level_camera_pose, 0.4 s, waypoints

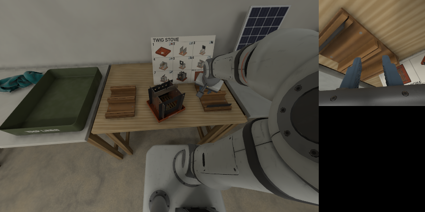R 255 437 421, 23 90 37, -84 0 54, 34. Base. Camera 564, 0 81 58, 100 0 0
R564609355523590537416500554034 B500500500

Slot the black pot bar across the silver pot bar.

R572615352536591522450499586034
